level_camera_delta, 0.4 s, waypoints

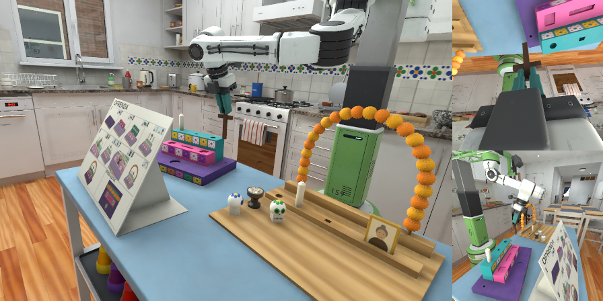R 5 124 863, 24 93 29, -79 1 61, 13. Base. Camera 375, 2 30 95, 100 -6 0

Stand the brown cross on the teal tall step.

R407491607501492501487 B500500500
